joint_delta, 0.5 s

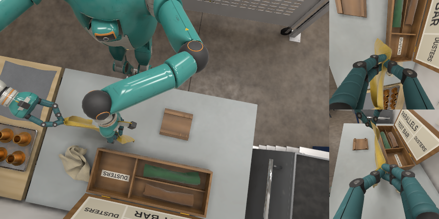R joints 86 55 -46 91 105 -61 58, 565 -32 1139, 25 74 -62, 97 -19 16, 0, tips 0 -6 144, 12 2 147, -12 1 145. L joints 113 59 -74 84 -84 93 50, 567 184 1139, 26 1 -97, 97 0 26, 0, tips 0 5 146, 12 -3 146, -12 -3 148. Torso joints 469. Base. Camera 558 356 1804, -16 -3 -99, -20 98 0

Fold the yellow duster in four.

R495491501472504496473500t500523486i500479488m500484490 L495481496473492493489500t500473482i500521488m500523487 B500500500
